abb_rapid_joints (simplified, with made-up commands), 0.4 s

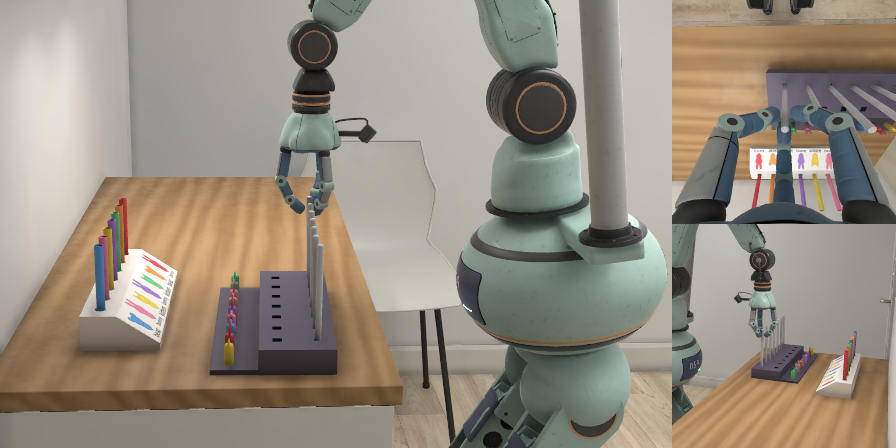R joints -2 6 133 0 33 -57, 324 10 158, 0 0 -100, 51 86 0, 15, tips 0 -14 146, 15 9 146, -13 7 146. Torso joints 276. Base. Camera 429 1638 558, -9 -96 -26, -100 9 2
MoveAbsJ [-1.7,5.8,132.7,-0.1,33.4,-57.4], v10, fine, tool0;
g_MoveTo 14.6;
Set_thumb [0.0,-13.8,146.4];
Set_index [15.0,8.6,146.2];
Set_middle [-12.7,7.4,146.4];
Set_torso [275.6];
Set_base [0.0,0.0,0.0];

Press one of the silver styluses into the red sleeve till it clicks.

MoveAbsJ [-1.7,5.2,132.6,-0.2,34.0,-57.4], v10, fine, tool0;
g_MoveTo 0.0;
Set_thumb [0.0,-5.7,146.5];
Set_index [9.1,5.6,146.3];
Set_middle [-6.5,3.3,146.5];
